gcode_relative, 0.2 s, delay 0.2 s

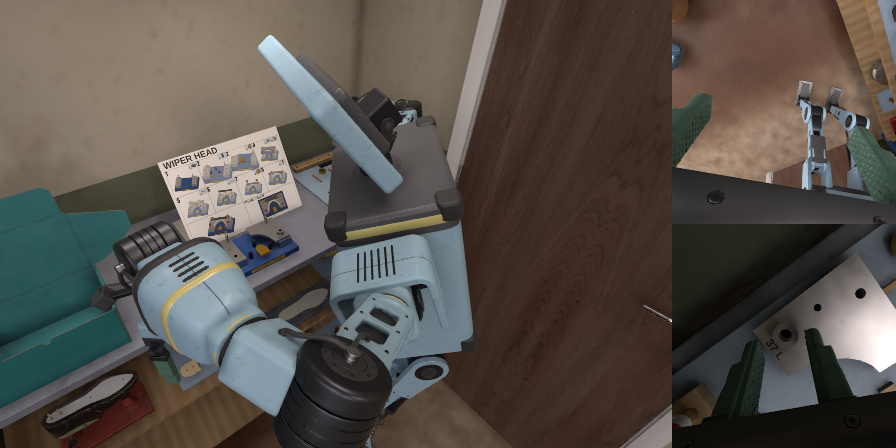R 46 -805 914, -33 -5 -94, -31 95 6, 34. L 384 340 1185, 0 0 -100, 0 -100 0, 110. Base. Camera 133 712 1770, 1 -77 -64, -100 -4 3

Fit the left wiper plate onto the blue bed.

T1 G91 G1 X-4.8 Y-0.1 Z-11.1 A0.0 B0.0 C0.6 S33.9
